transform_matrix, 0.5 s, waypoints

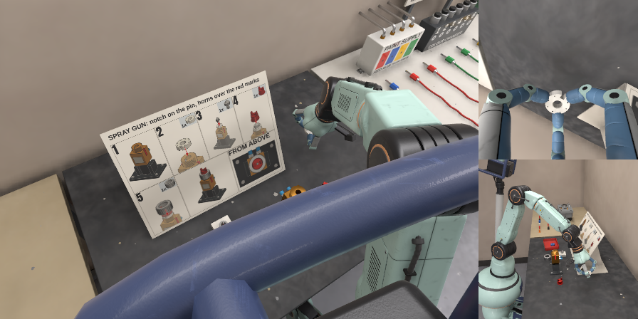R 420 -308 82, 33 -22 -92, 25 96 -14, 28, tips 0 -23 131, 19 10 131, -19 11 131. Camera 89 232 772, 44 -37 -82, -61 -79 2
matrix: -0.912 0.247 0.328 0.420 0.180 0.959 -0.221 -0.308 -0.369 -0.143 -0.918 0.082; gripper: 0.028; thumb: 0.000 -0.023 0.131; index: 0.019 0.010 0.131; middle: -0.019 0.011 0.131

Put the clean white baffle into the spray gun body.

matrix: -0.912 0.244 0.328 0.323 0.176 0.959 -0.224 -0.221 -0.370 -0.146 -0.918 0.142; gripper: 0.014; thumb: 0.000 -0.012 0.125; index: 0.003 0.002 0.120; middle: -0.003 0.001 0.120
